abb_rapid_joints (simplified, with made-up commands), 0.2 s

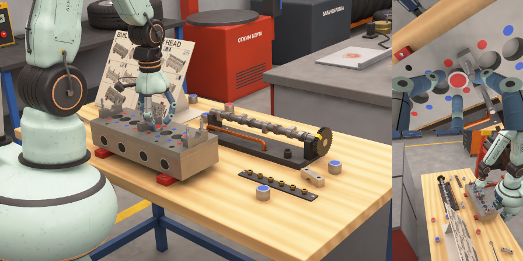R joints -3 4 141 -1 27 -27, 278 14 127, 0 0 -100, 86 50 0, 41, tips 0 -28 146, 24 14 146, -25 14 146. Torso joints 267. Base. Camera -607 -1049 655, 65 66 -38, 69 -72 -6
MoveAbsJ [-2.7,3.7,141.2,-0.8,26.5,-26.8], v10, fine, tool0;
g_MoveTo 40.5;
Set_thumb [0.0,-28.4,146.4];
Set_index [23.8,14.2,145.8];
Set_middle [-25.1,14.0,146.3];
Set_torso [267.1];
Set_base [0.0,0.0,0.0];

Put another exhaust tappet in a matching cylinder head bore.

MoveAbsJ [-2.7,3.7,141.2,-0.9,26.5,-26.7], v10, fine, tool0;
g_MoveTo 46.7;
Set_thumb [0.0,-29.2,146.4];
Set_index [29.8,17.2,146.8];
Set_middle [-26.2,14.8,146.2];
Set_base [-0.1,0.0,0.0];
